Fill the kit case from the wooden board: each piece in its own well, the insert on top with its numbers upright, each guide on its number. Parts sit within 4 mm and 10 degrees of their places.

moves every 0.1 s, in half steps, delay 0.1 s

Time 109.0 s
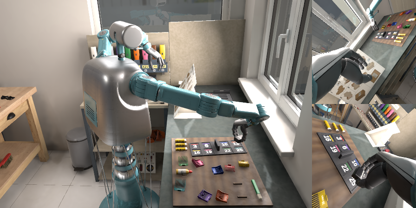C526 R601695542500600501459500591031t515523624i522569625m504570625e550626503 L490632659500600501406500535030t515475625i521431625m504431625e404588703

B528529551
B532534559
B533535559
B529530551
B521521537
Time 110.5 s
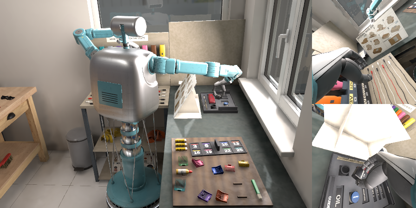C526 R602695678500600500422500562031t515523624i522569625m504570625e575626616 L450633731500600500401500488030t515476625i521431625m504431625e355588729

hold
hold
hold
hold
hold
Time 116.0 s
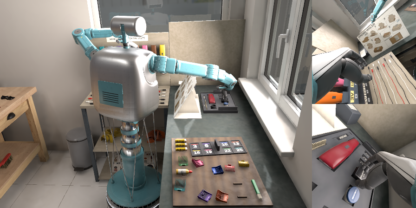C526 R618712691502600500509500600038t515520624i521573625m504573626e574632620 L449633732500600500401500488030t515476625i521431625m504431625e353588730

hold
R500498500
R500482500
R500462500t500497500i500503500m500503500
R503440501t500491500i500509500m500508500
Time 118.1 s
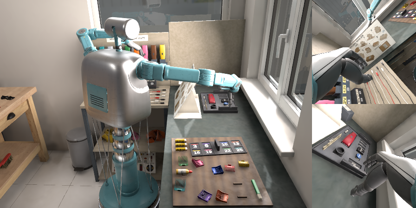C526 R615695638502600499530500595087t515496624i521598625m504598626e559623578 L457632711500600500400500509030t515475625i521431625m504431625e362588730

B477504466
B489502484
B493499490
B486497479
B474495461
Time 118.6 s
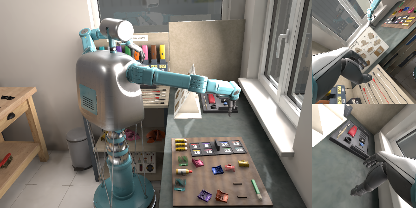C526 R609696610502600499541501591087t515496624i521598625m504598626e543623551 L460633701500600500402500520030t515476625i521431625m504431625e368588729

B463494446
B457494438
B457494438
B462494444
B470495456
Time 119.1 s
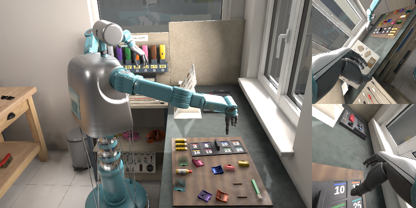C526 R590695552502600499560500580087t515496624i521598626m504598626e514623510 L464632672500600500409500541030t515476625i521431625m504431625e381588721

B481497473
B492499488
B493497487
B484491472
B472486454
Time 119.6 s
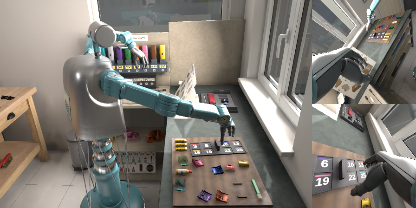C526 R581696531502600498566501575087t515496624i521598626m504598626e501623494 L466633662500600499413500548030t515476625i521431625m504431625e387588716

B463483442
B460482437
B462482438
B467485446
B475489460
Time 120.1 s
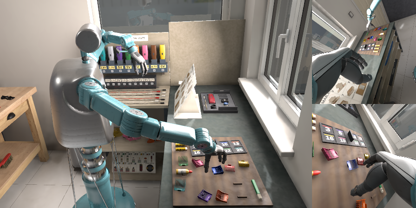C526 R549696475501600498581500558087t515496624i521598626m504598626e463623458 L466632628500600500425500567030t515475625i521431625m504431625e402588700

B487494478
hold
hold
hold
hold
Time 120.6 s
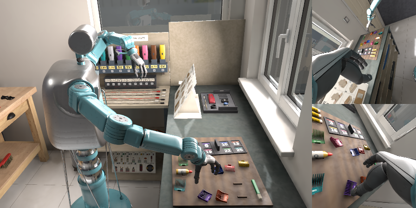C526 R543696467501600498583500555087t515496624i521598626m504598626e456623453 L466633623500600500428500569030t515476625i521431625m504431625e404588697

hold
hold
hold
hold
hold
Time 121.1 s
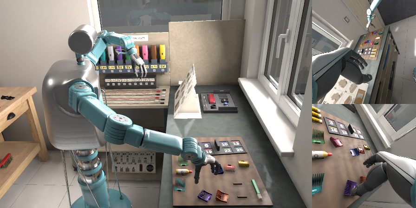C526 R542696467501600498583500555087t515496624i521598626m504598626e456623453 L466633623500600500428500569030t515476625i521431625m504431625e404588697

R501500502
R507498513504498494500
R515494531510498488500
R523488551516498479500
R531482568520498472500
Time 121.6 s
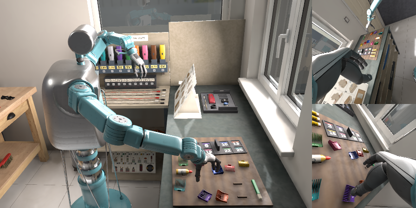C526 R546694473509599505582490556087t515496624i521598626m504598626e456625453 L466633623500600500428500569030t515476625i521431625m504431625e404588697

R536474576524502466500e495510498
R537466578527508463500e495512498
R534462571530518464500e492516496
R529466558527526469500e488522496
R519474542521534475500e488524496
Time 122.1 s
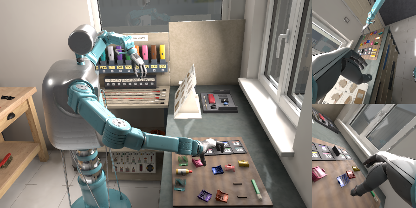C526 R556685492540588523579453540087t515496624i521598626m504598626e454628452 L466633623500600500428500569030t515476625i521431625m504431625e404588697

R508488527517540488500e483526495
R490508512511544500500
R469532503505544515500e485520495
R451546500499540528500e485518495
R430558502495532538500e485518495
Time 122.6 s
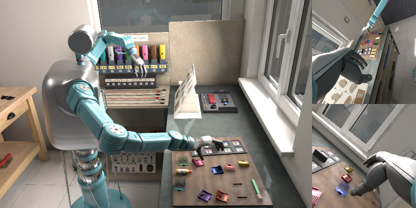C526 R551689496544589513589455505087t515496624i521598626m504598626e450634451 L466633623500600500428500569030t515476625i521431625m504431625e404588697

R417560506492522543500e485514495
R410558509491514546500e488512496
R412548510490508544500e490510497
R421538511490502538500e493508498
R439526509493500528500e496504499
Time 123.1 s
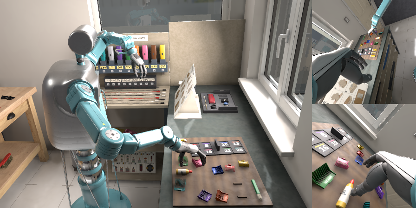C526 R527703497509600502600491495087t515496624i521598626m504598626e447637450 L466633623500600500428500569030t515476625i521431625m504431625e404588697

R462514505496500518500e496502499
R482506502
R496502501499500504500
hold
hold
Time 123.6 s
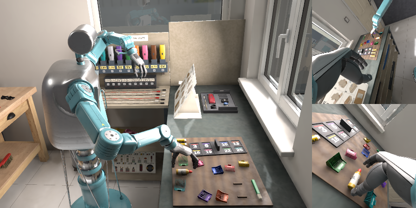C526 R522705498499600500600500496087t515496624i521598626m504598626e447637450 L466633623500600500428500569030t515476625i521431625m504431625e404588697

hold
hold
R500500500
hold
R501500502
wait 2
R502516499
R500534500
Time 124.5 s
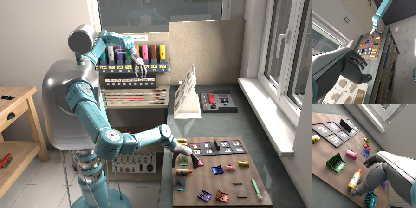C526 R522706498500600500600500495087t515496624i521598626m504598626e447638450 L466632623500600500428500569030t515476625i521431625m504431625e404588697

R500542500502498499500
R500536500
R500522500499500498500
hold
hold
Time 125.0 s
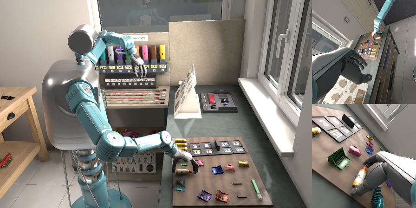C526 R522714498500600500600500496087t515496624i521598626m504598626e447641452 L466633623500600500428500569030t515475625i521431625m504431625e404588697

Rt500503500i500498500m500498500
Rt500506500i500496500m500496500
Ri500496500m500496500
Rt500505500i500496500m500496500
Rt500505500i500496500m500495500
Rt500505500i500496500m500495500
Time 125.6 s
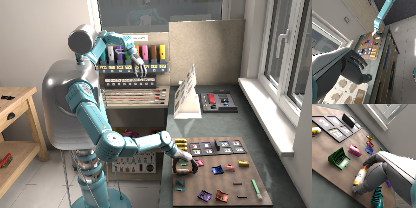C526 R522714498500600500600500496075t515503624i521592626m504592626e447641451 L466633623500600500428500569030t515476625i521431625m504431625e404588697

Rt500501500i500496500m500500499
Rt500505500i500498500m500500499
Rt500510501i500496501m501498500
Rt500515500i500493500m501495500
hold
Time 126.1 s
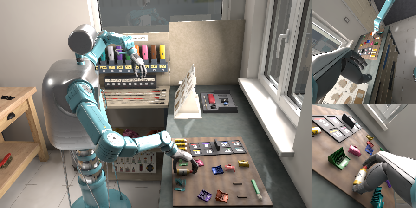C526 R522714498500600500600500496071t515506625i522591626m504592625e447641451 L466633623500600500428500569030t515476625i521431625m504431625e404588697

Ri499492500m500493500
Rt501512500
Rm501493500
hold
hold
R500480500
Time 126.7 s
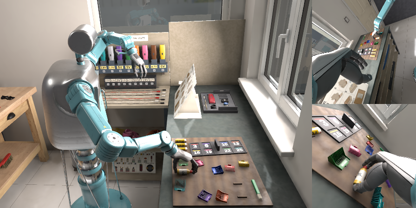C526 R522714498501600500600500496068t515507625i522589626m503591625e447641451 L466633623500600500428500569030t515476625i521431625m504431625e404588697

R500456500
R508430497500506500500
R518418491500516500500
R544430480500540500500
R569454467500562500500
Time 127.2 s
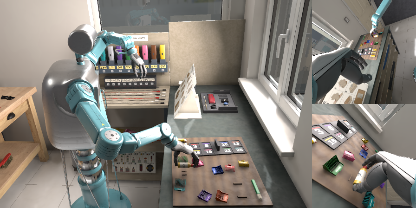C526 R525699497501600500599499487068t515506625i522589626m503591625e449637451 L465632623500600500428500569030t515476625i521431625m504431625e404588697

R577472453500572500500e556514550
R569480443500570500500e554508549
R546482445500552500500
R522484456499532498500
R508490474497516499500
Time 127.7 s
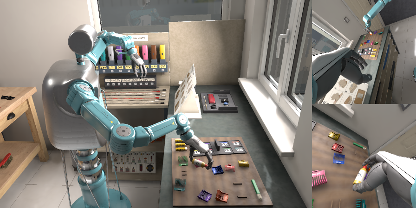C526 R540693486500600501580500440068t515506625i522589626m503591625e459639460 L466633623500600500428500569030t515476625i521431625m504431625e404588697

hold
hold
hold
hold
B504502505
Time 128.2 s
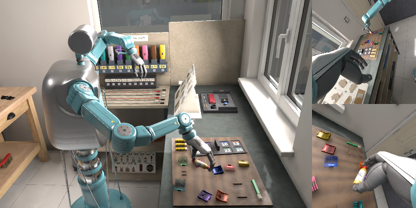C526 R541691483500600500575499434068t515506625i522589626m503591625e459638460 L466633623500600500428500569030t515476625i521431625m504431625e404588697

Ri497493500m502494499 B513507519
B525515536
B535521550
B539524557
B537522555
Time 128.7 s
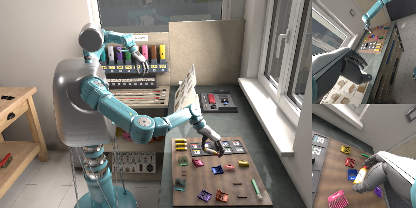C526 R560691511500600500583499444069t515506625i521589625m503591625e477638476 L468633642500600500420500560030t515476625i521431625m504431625e399588706

B530518544
B518511527
B508504512
B511502515
B524506531
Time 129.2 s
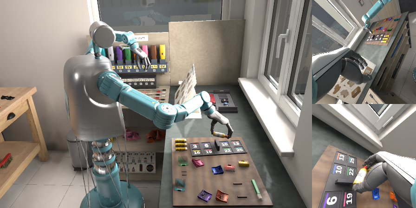C526 R576691544501600500589499455069t515506625i521589625m503591625e503638503 L468632661501600500413500550030t515476625i521431625m504431625e391588718

B537511548
B545514557
B545514557
Rt499512499m503494500 B538511548
B526507532
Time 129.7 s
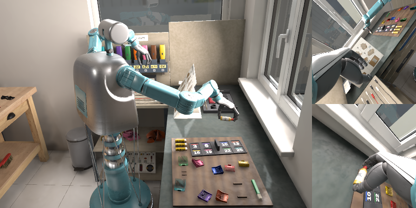C526 R596691591500600500596500472069t515506625i521589625m503591625e528638532 L470633687500600500406500534030t515476625i521431625m504431625e384588728

B512503515
B509500512
B519500526
B534501544
B544503555
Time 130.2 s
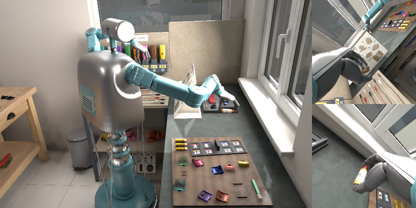C526 R605691619501600500598499483069t514506624i521589625m504591625e547638558 L468632700501600500403500523030t515476625i521431625m504431625e378588733

B546503557
B542502552
Rt502512500 B531501540
B516501522
hold
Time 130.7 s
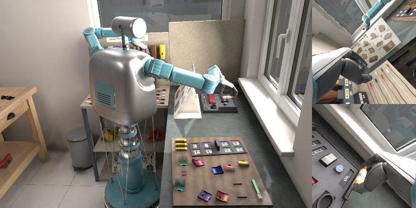C526 R615692663500600500600500499069t515506624i521589625m504591625e566638591 L467633721500600500400500506030t515476625i521431625m504431625e372588737

hold
hold
hold
hold
hold
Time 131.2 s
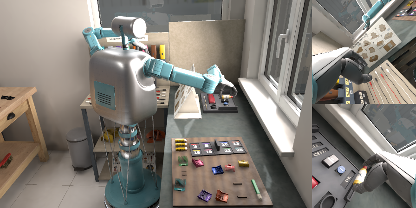C526 R614691663501600500600499499069t515506624i521589625m504591625e566638593 L466633721500600500400500506030t515476625i521431625m504431625e371588737

hold
hold
R501504502
R505516507499506498500
R508536510499510498500
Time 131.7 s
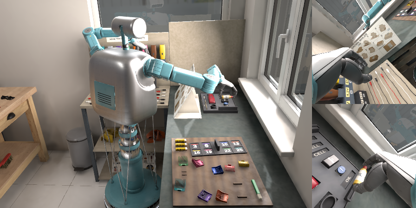C526 R615693663501600500600499498069t515506624i521589625m504591625e566639594 L466632720500600500400500506030t515476625i521431625m504431625e371588737

R507562508499510498500
R504580505
R501572502
R500552500
R499526498
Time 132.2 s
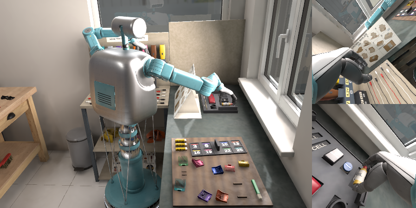C526 R616709664502600499600498493069t515506624i521589625m504591625e563646599 L466633721500600500400500506030t515476625i521431625m504431625e371588737

hold
hold
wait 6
R500502500
R500504500
R500506500
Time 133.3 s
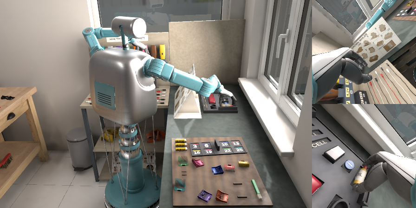C526 R616710664502600500600498493069t515506624i521589625m504591625e563647599 L466633721500600500400500506030t515476625i521431625m504431625e371588737

R500506500
R500508500
R500508500
Rt499512500i497493500m502494500
hold
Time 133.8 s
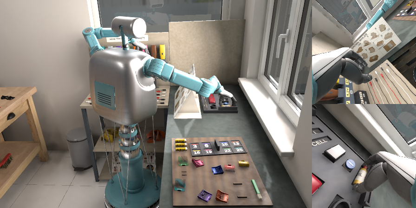C526 R616712664502600500600498493069t515506624i521589625m504591625e563647600 L466633721500600500400500506030t515476625i521431625m504431625e371588737

hold
Rt500506500i499497500m501497500
Rt501500500i501500500m500499500
Rt501499500i500501500m500501500
Rt501498500i499502500m500502500
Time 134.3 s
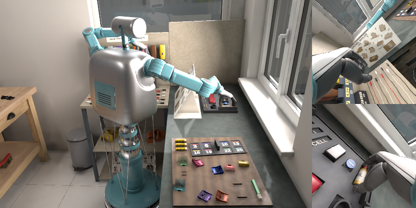C526 R616712664502600500600498493071t515505624i522589625m503592625e563647600 L466633721500600500400500506030t515476625i521431625m504431625e371588737

Rt500498500i499503500m501503500
Rt500497500i499503500m501503500
Rt500496500i500503500m501503500
Rm500501500
Rm500499500
hold
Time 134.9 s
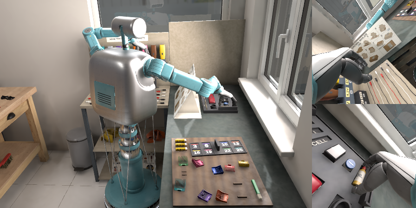C526 R616712664502600500600498493079t515500624i521594626m504595625e563647600 L466633721500600500400500506030t515476625i521431625m504431625e371588737

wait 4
R500478500
R499450498t500503500i500498500m500497500
R502420493501498502500i500499500m500499500e517462477
R502406489501494502500t500507500i500496500m500498500
R509416488501488502500t500501500i499500500
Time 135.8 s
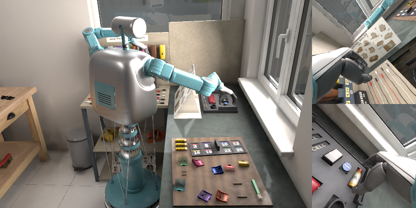C526 R616700663501600500600499494076t515502624i521593626m504593625e566641595 L466633721500600500400500506030t515476625i521431625m504431625e371588737

R514440491501486502500t500505500i500497500m500497500
R511470494499490503500t500499500i500499500
R504490499
hold
hold
